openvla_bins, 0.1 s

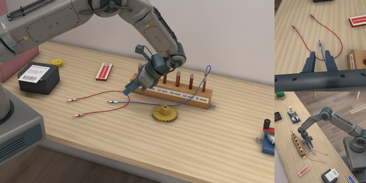R -34 -8 1226, -69 50 53, 24 -53 81, 24. Base. Camera 756, 2 -83 -56

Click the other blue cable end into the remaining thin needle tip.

125 134 133 128 130 129 56 128 128 128
